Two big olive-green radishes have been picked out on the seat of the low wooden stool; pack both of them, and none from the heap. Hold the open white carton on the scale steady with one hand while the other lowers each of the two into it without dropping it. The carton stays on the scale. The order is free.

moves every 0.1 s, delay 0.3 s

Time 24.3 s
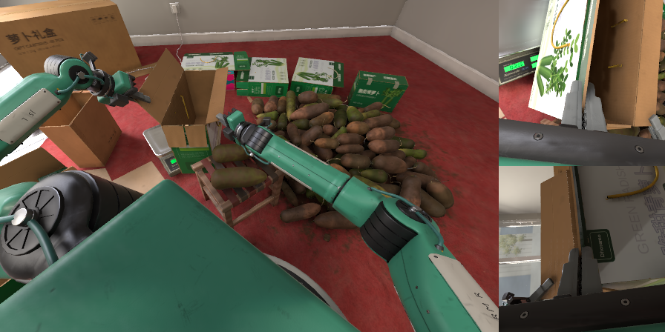C550 R471608395434515574523597500002e570593287 L412595400538572558588452503002e356576285

R499501500
hold
hold
R499501500
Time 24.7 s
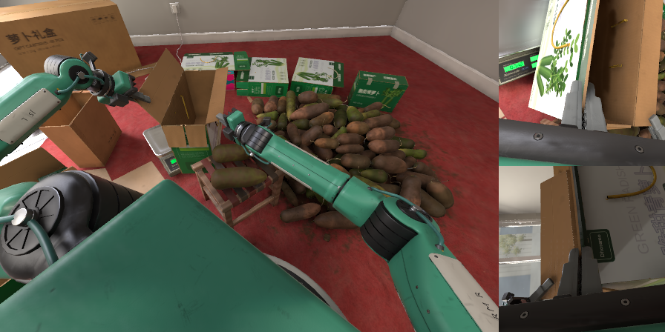C550 R471608395434515574523597500002e570593287 L412595400538572558587452503002e356576285

hold
hold
R499501501
hold
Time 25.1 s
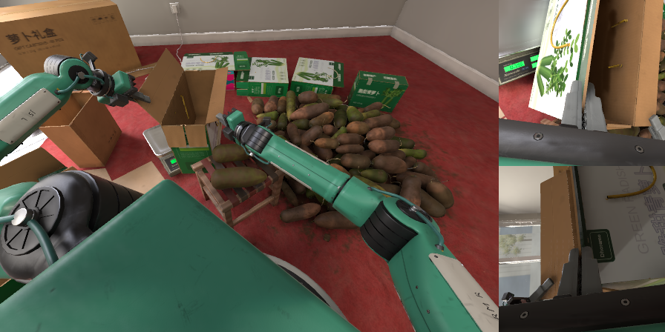C550 R471608395434515574523597500002e570593287 L412595400538572558588452503002e356576285

L500503501500499499540
L501503501500499499540
L500502501500500500539
hold
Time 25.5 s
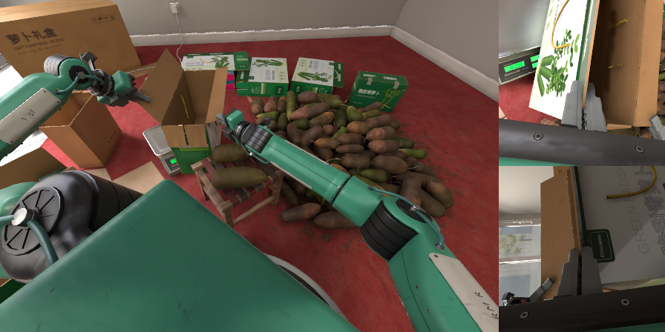C550 R471608395434515574523597500002e570593287 L412595400537572558588452503002e356576285

hold
hold
hold
hold
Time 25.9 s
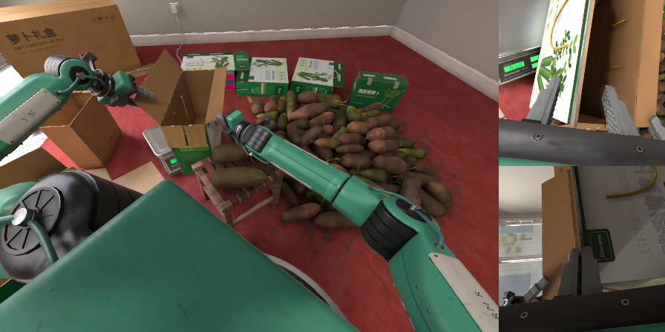C550 R470607395434515573523597500002e570593287 L412595400537572559587452503049e356576285

L497496493500500500540
L493489484500500500540
L489482476500500500537e499506478
R501502500 L488478471e500507475
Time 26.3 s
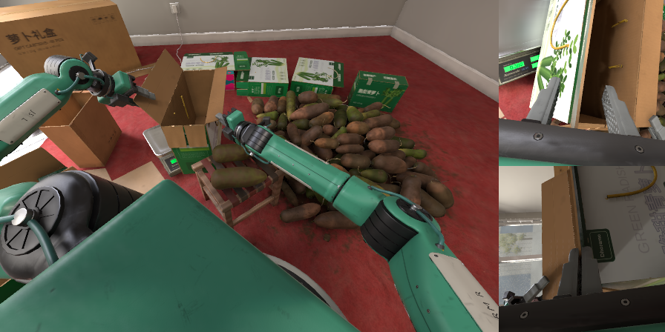C550 R470607395434515573523597500002e570593287 L412595400537572559587452503049e356576285

R502503500 L491476466501503501500e501506474
R502503501500500501500 L497476465503507502500
R502503501 L508486473505512504500
R502503501500500501500 L518497484506515505500
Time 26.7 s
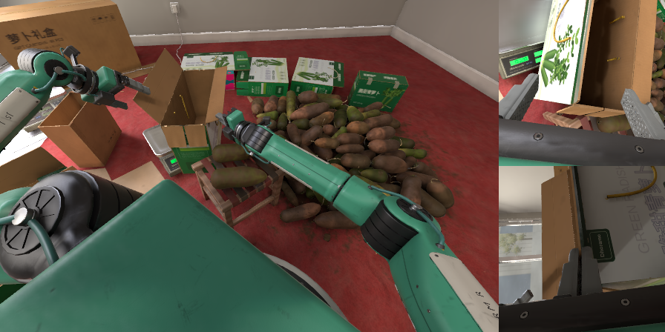C550 R471607395434515573523597500002e570593287 L408587390537572559587452503096e356578276

R502504501 L524502490506517505500e502508502
R501503501500500501500 L524503491507517505500e502508502
R501503501 L524502491507517505500e501507501
R501502501500500501500e499507497 L523502490507516506500e502506503
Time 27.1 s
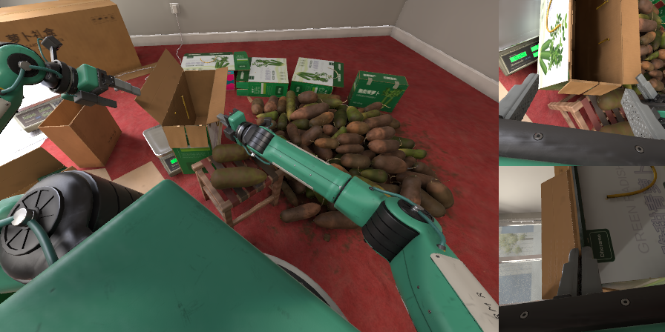C550 R472608395434514573522598501002e571593287 L411580379543570558589457487096e356580268

Re499507497 L524503490507517506500e501506505
R500502501 L524503490507517505500e501505505
L524505490507517505500e501505505
L524508490507516505500e502505505
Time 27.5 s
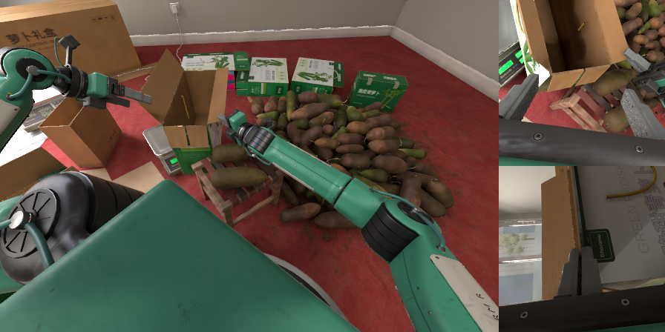C550 R472608395433514573521598500002e571595286 L422580374551568553586467461096e357583270

L524513490507517505500e502505504
L524517490507517506500e501504504
L525521490507517506500e501504504
L525524491507516505500e502505504
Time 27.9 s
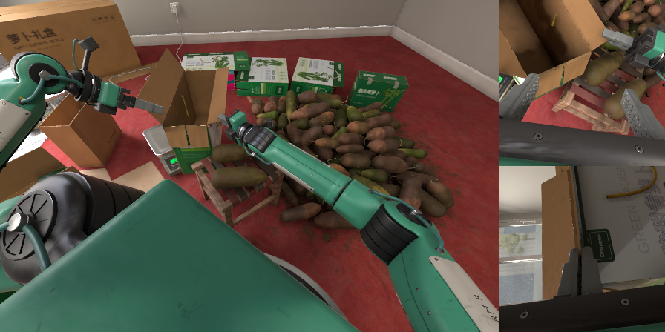C550 R472608395433514573521598500002e571595286 L432582370558567547575479437096e358585272

L525526491507516505500e501504504
L525527490507516505500e501502505
L525527490507517506500e500500508
L525527490507517506500e500499510
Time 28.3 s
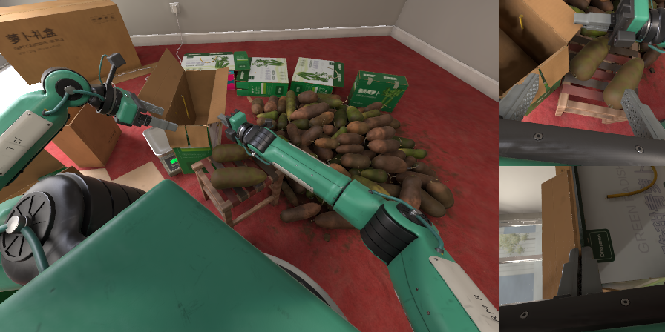C550 R472608395433514573520598501002e571595286 L443590365563567539558493419096e358587274

L524528490507516505500e501497512
L525528490507516505500e500496515
L528530489506515505500e500495519
L531531487505513505500e500493523
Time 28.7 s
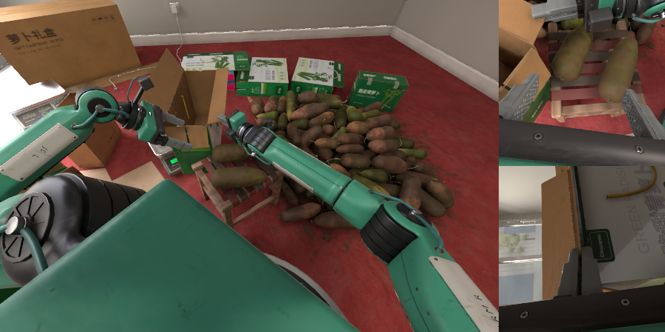C550 R472608395433514573520598501002e571595286 L454601361566569531536507407096e358587277

L531529486503508503500e501493523
L528525487501504501500e501496520
L521519491e502496517
L515514493e501491515
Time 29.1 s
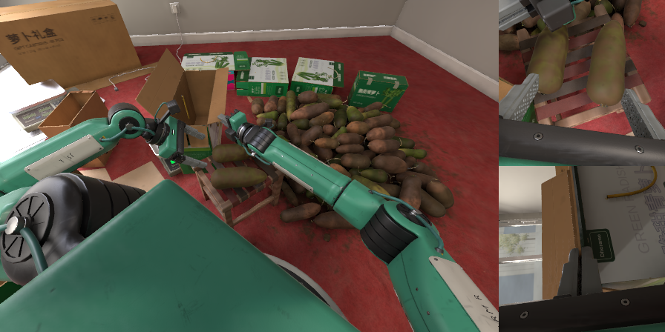C550 R472608395433514573520598501002e571595286 L466613356566571523514518403096e358585285

L509508496e500492510
L503504499e499496503
hold
hold
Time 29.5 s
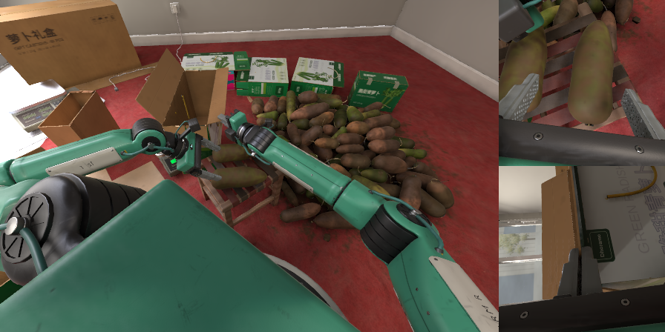C550 R472608395433514573520598501002e571595286 L476621351566572521511519402096e359582294

hold
Re501498501
Re502496501
Re502495501
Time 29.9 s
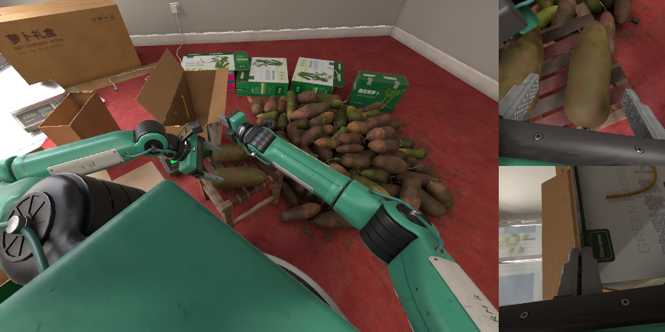C550 R472608395433514573520598501002e571595286 L476622351566572521511519402096e359581295

hold
Re502497501 L504507501e500493507
L510513501e501484520
R500501502 L516519501e504478532
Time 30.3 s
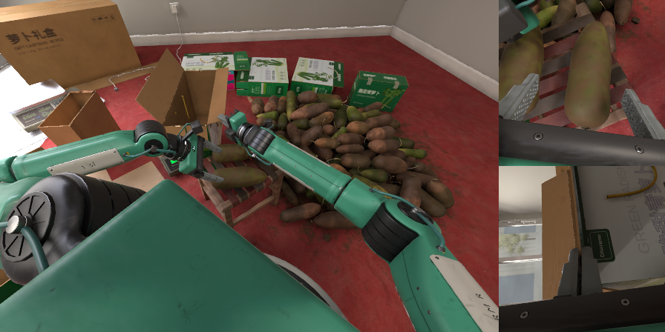C550 R472609395433513573520598501002e571594287 L476622351566572521511519402096e359581295

R499502503 L519523500500501500500e509474541
R499502503 L521525500e512474545
R500502502 L520524500e517479544
R500501502 L516520501e517482538
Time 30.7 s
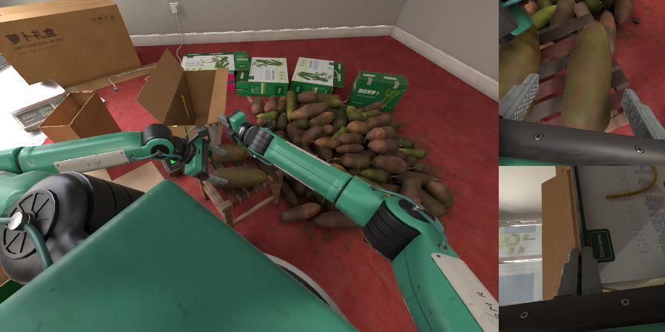C550 R472608395433514573520598500002e571592287 L480626351566572521511519402096e360575303

L512515500e514487528
L507509500e509493516
hold
R500502501 L500503500500501500500
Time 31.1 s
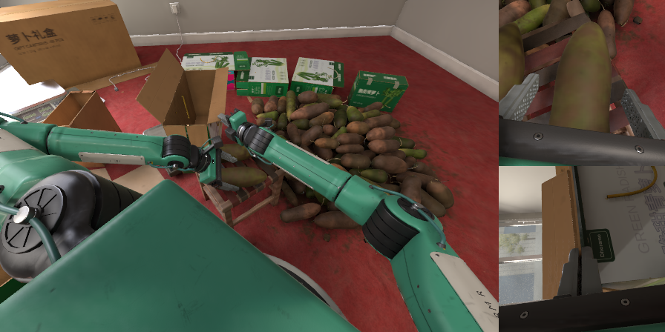C550 R472608396433514573520598501002e571592288 L488635351566572521510519402096e367565322

hold
L500502501500500500500
hold
hold
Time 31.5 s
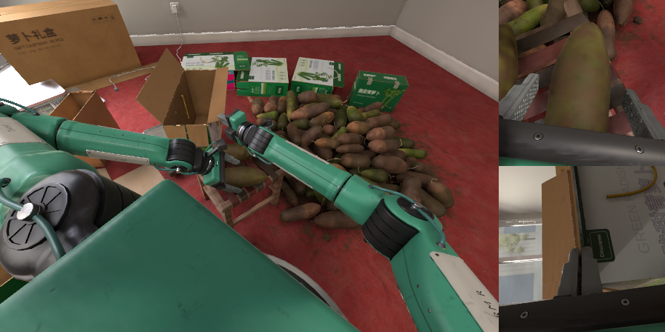C550 R472608396433514573520598500002e570592288 L490637351567572520509519402096e369563326

L500502500500500500460
L500502500500500500460
L500502500500500500460
L500502500500500500460
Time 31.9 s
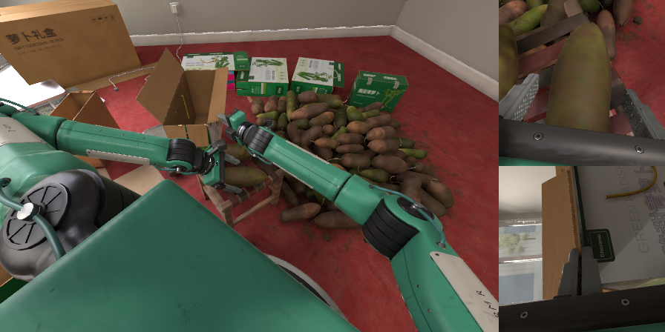C550 R472608396433514573520598501002e570592288 L490637351567572521509519402096e369563326

L500502500500500500490
L500502500499500500490
L500502500499500500490
hold
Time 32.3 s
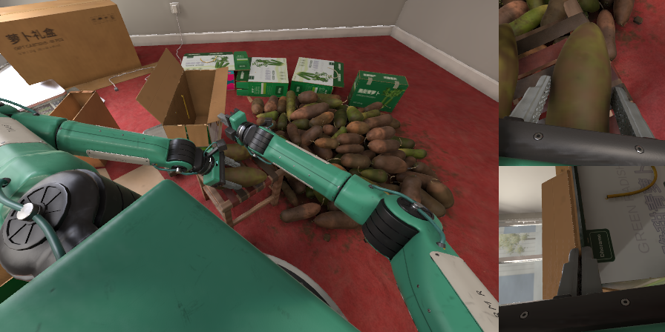C550 R472608396433514573520598501002e570592288 L490637351567572521509520402071e369563326

hold
hold
hold
L492496500
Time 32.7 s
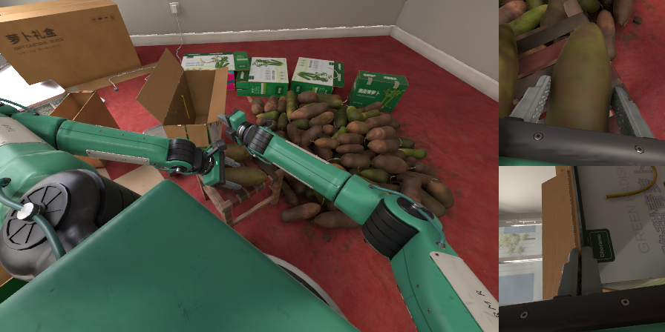C550 R472608396433514573520598500002e570592288 L490637351567572521509519402071e369563326

L483490500e483498472
L474482500e478494459
L467477500e475489449
L461473501e476487441
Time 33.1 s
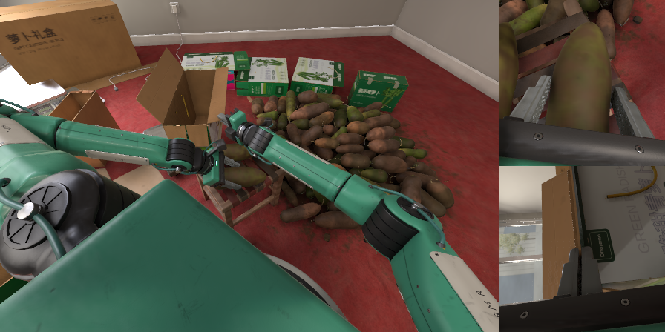C550 R472609396433514573520598500002e570592287 L489637351566572520509519402071e368564324

L458471503500499500500e480490438
L458470508500497500500
L459470513500496499500
L461468518499494499500e494501457
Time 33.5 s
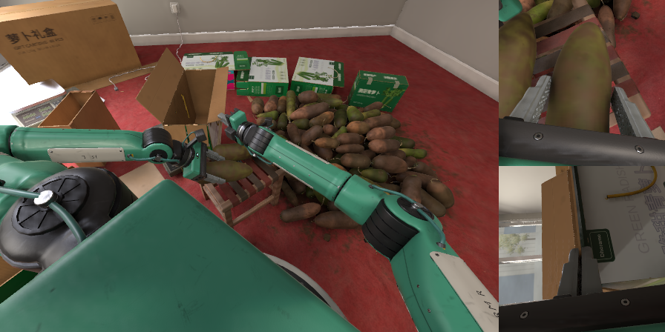C550 R472609396433514573520598500002e570592287 L475627351566572520509519402071e358560304

L462468521499493500500e497504467
L463468524499492500500e499505476
L464470525498491500500e499504483
L467471527498488499500e501499492
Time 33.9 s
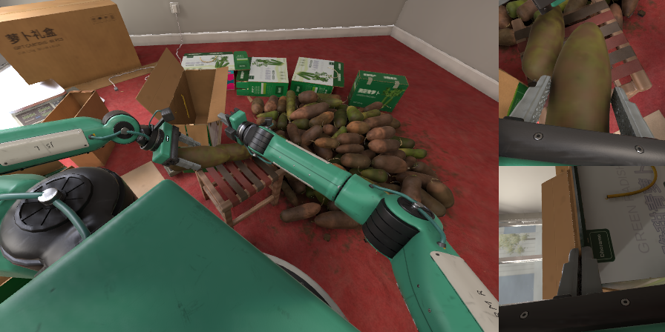C550 R472608396433514573520598500002e571592288 L457614355565572523515518403071e354558282

L472475528497485499500e500494498
L483481527497482500500e500491505
L493489523497482500500
L499495521497482499500
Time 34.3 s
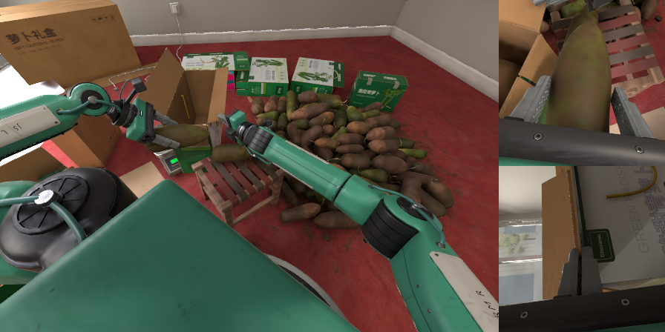C550 R472608396433514573520598500002e570592288 L442600365562573530528515405071e354558275

L501498520496482499500
L503497520496481500500
L503497519496482500500
L503498518497482500500
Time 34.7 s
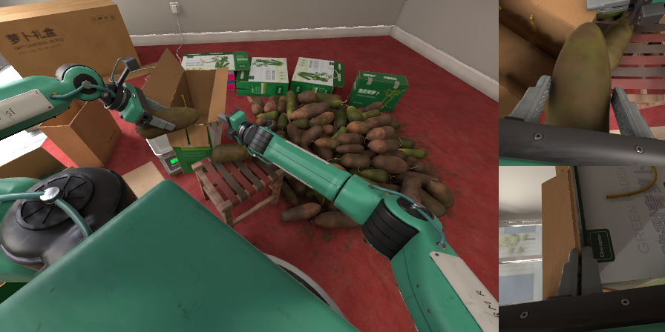C550 R472608396433514573520598500002e570592288 L437594375553574541552510415071e354554278

L502498518497482500500e504498522
L502498518496482500500
L502497518496482499500
L502497518497482499500
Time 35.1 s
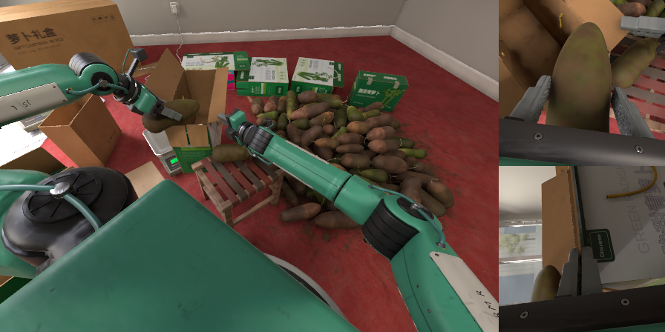C550 R472608396433514573520598500002e570592288 L439593383540577549573506432071e355548287

L501498517497482500500
L502498517496482500500
L502498518496482500500
L502499524496482500500
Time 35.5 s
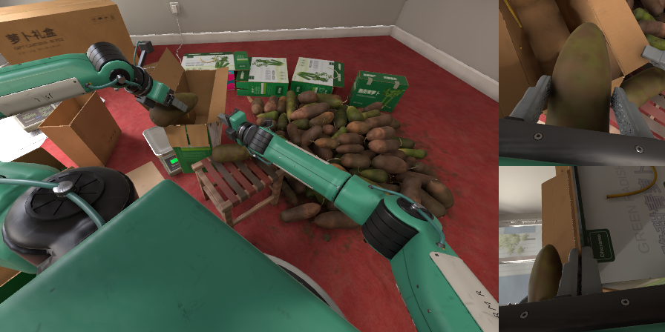C550 R472609396433514573520598500002e570592287 L439592391527580554588502453071e357548298

L502500531497483500500
L502502541497486500500
L501505549498490500500
L501507553499493500500
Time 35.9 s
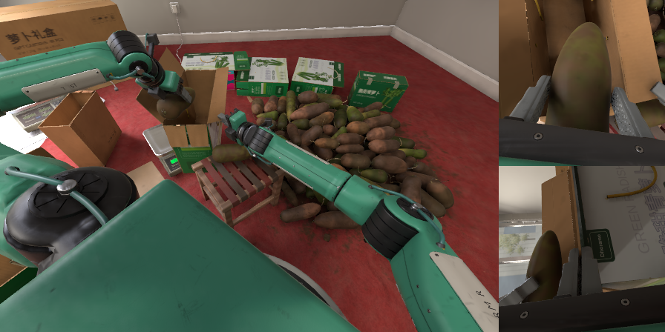C550 R472609396433514573521598500002e570592287 L440591399511583554598501479071e362549312

L500507554500495500500
L500508553500497500500
L500508552500498500500
L500507553500498500500
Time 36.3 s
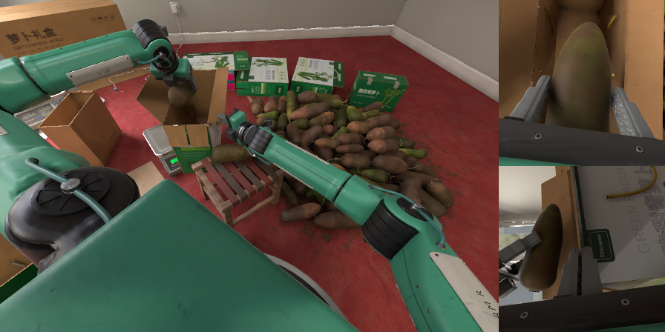C550 R472609396433514573521598500002e570592287 L441593419502585552600500496071e371553329

L500507552500498500500
L500507547500498500500
L500505540
L500503530501499500500e519502516
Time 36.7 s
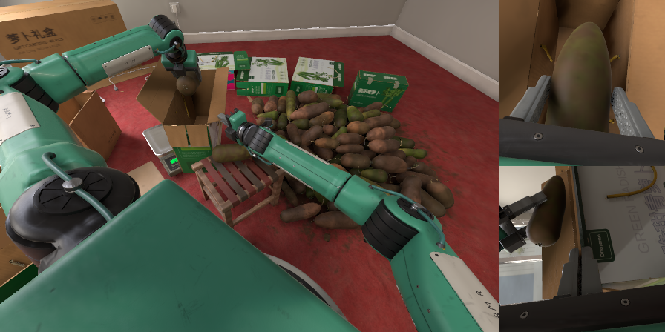C550 R472609396433514573521598500002e571592287 L440596441500586551600500500071e382558342

L500502521
L500500512
L500500504500500500500
hold
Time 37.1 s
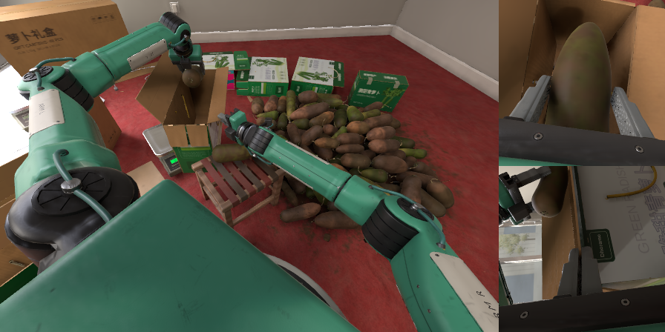C550 R472608396433514573521598500002e571592287 L440599458498586551600500503071e393561352

hold
hold
Le499495500
Le498490500
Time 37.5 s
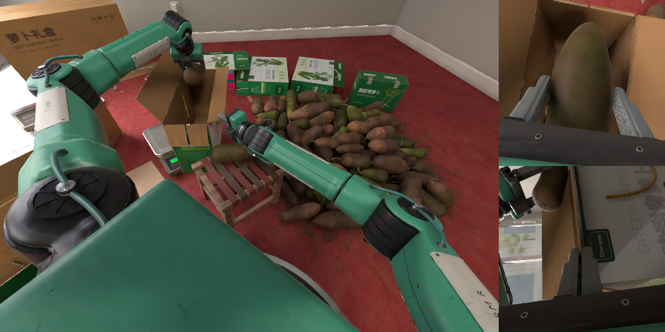C550 R472608396433514573521598500002e571592287 L440599461498586551600500504071e395561354

Le498488499
Re500499499 Le499489499
Re501499500 Le499489499
Re502501500 L500501500e499490499
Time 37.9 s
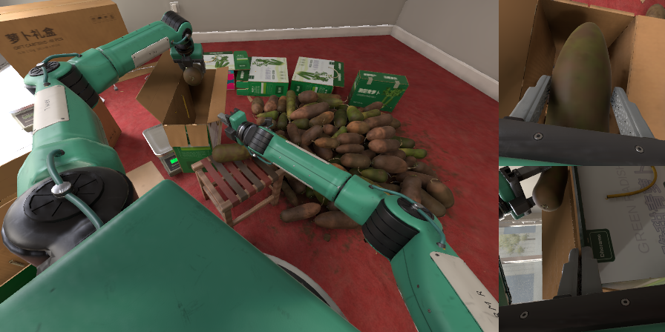C550 R472608396433514573521598500002e571592287 L440599461498586551600500504071e395559353

Le500489499
Le501489500
Le501488500
L500501500e500489499
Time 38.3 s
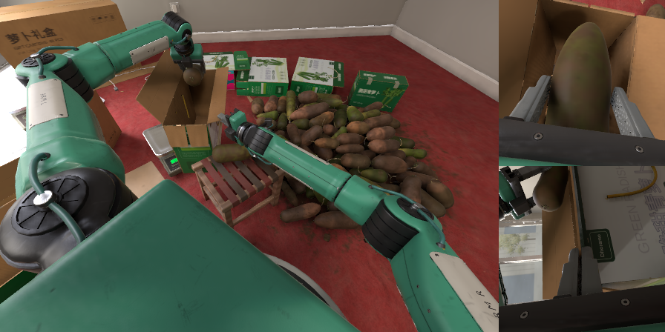C550 R472609396433513573520598500002e571592287 L440599461498586551600500503071e394555353

Le501488500
Le501489500
Le501487499
hold
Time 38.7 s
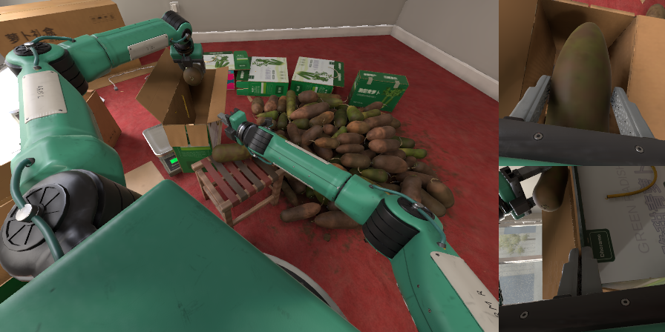C550 R472608396433514573520598500002e571592287 L440599461498586551600500504071e395550353

Le501494500
hold
hold
hold
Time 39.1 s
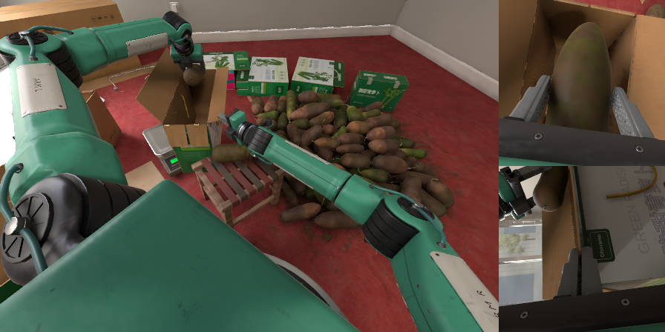C550 R472608396433514573520598500002e571592287 L440599461498586552600500503071e395545353

L500511502
L499522503
L499533505499500500500
L499539506e507513507
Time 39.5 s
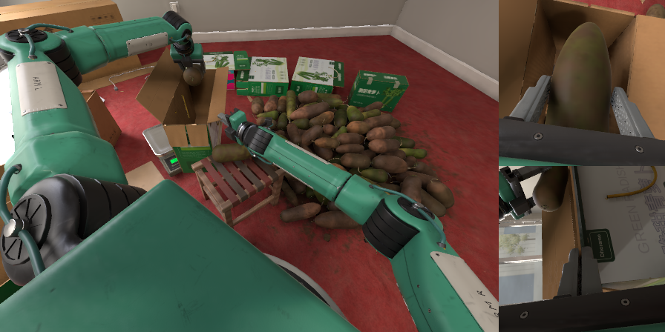C550 R472608396433514573520598500002e571592287 L440599461498586552600500503071e395545353

L499546506499501500500e507517506
L499551505
L500552505499500499500
L500552504
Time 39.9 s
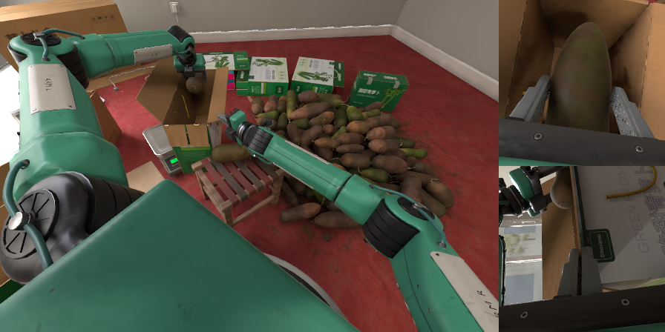C550 R472609396433514573521598500002e571592287 L440611463498586551600500504071e398548355

L500553503
L500553503
L500553502
L500552502e522518509
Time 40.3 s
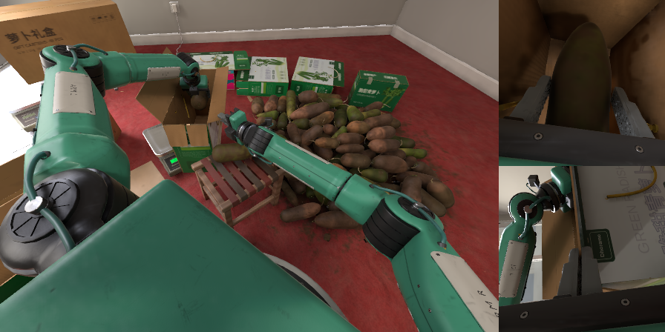C550 R472608396433514573521598500002e571591287 L440631465499587550600499503071e403554359

L500547502
L500539502
L500530501
L500521500
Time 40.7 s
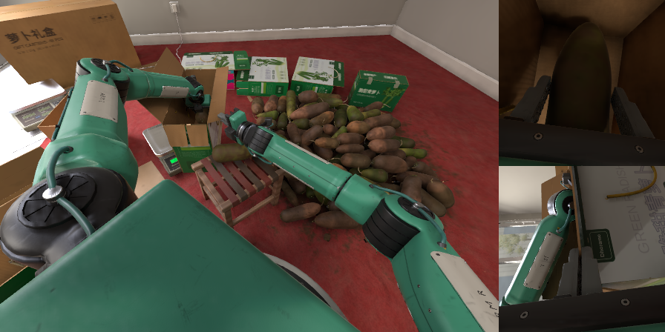C550 R472608396433514573521598500002e571591287 L440656466499587550600499503071e412563363

L500510500
L499505500
hold
R500501501500500501500
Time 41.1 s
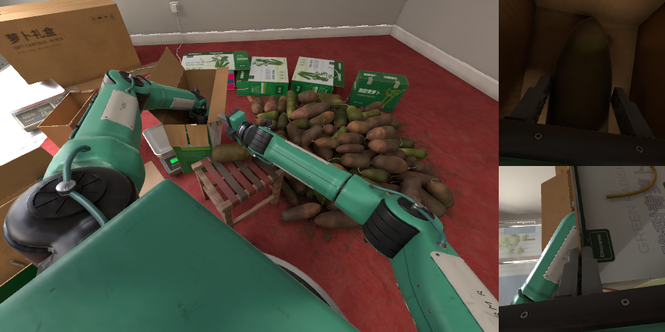C550 R472609396434514573521598500002e571592287 L440669467499586550600499503071e419571365

hold
hold
hold
hold
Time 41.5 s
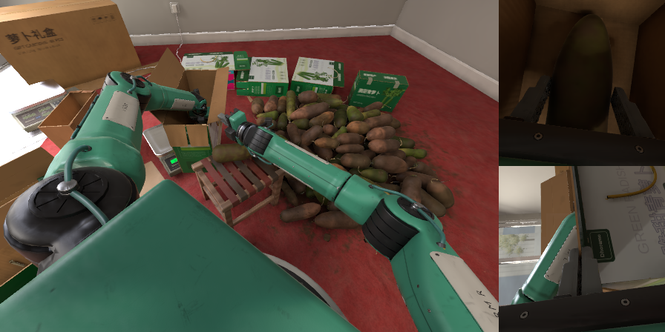C550 R472609396434514574521598500002e570592287 L440669467499586550600499503071e419571366

hold
L500501500
hold
hold
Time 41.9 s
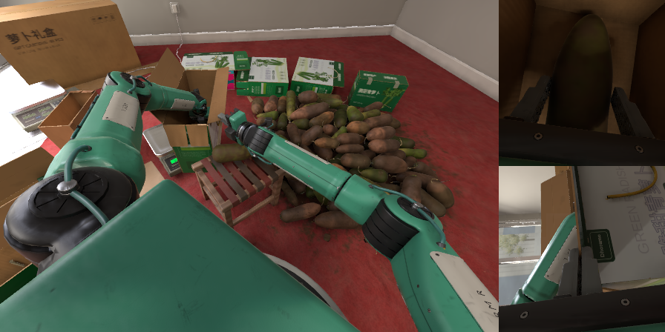C550 R472609396434514574521598500002e570592287 L440669467499586550600499503071e419571366

hold
hold
L500501500
hold
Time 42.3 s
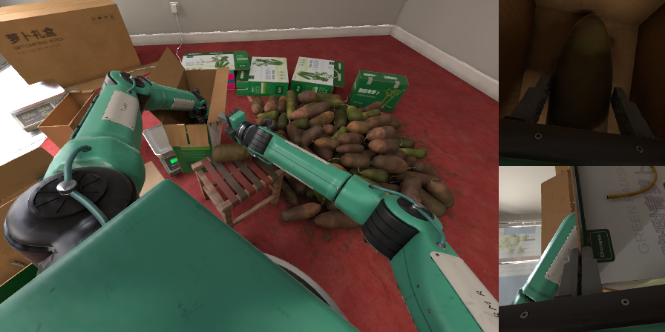C550 R472608396434514574521598500002e570592287 L440669467499586550600500503071e419571365

hold
hold
hold
hold
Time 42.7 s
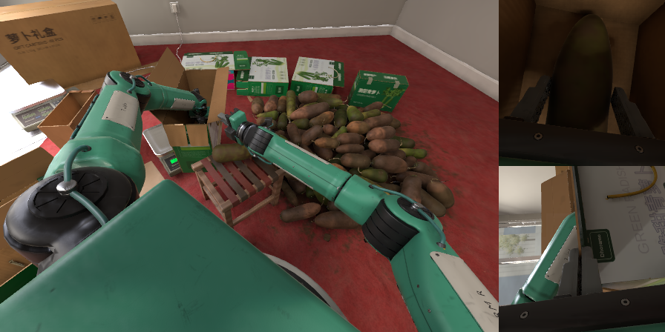C550 R472608396434514574521598500002e570592287 L440669467499586550600500503071e419571365

hold
hold
L500502500500500500517
hold
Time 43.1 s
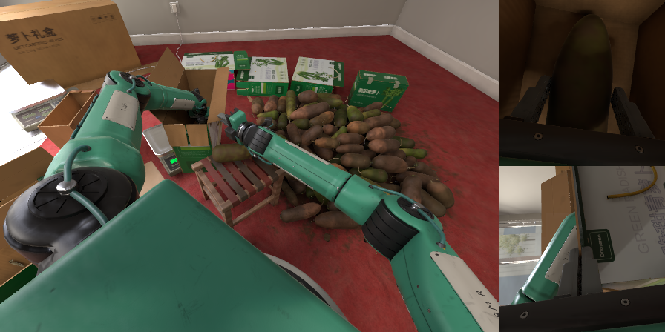C550 R472608396434514574521598500002e570592287 L440669467499587550600500503071e419571365

hold
hold
hold
hold
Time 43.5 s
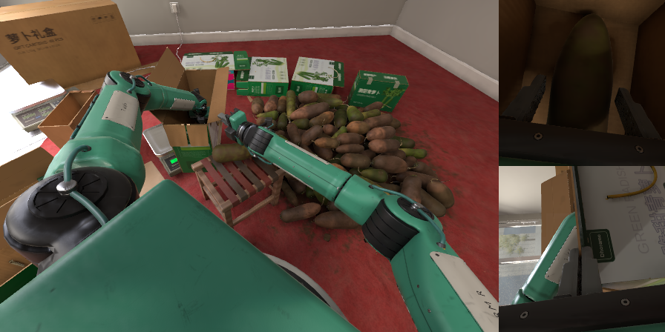C550 R472609396434514574521598501002e570592287 L440669467499586550600500503088e419571365

L500501500
L500494499
L499484499
L499471498
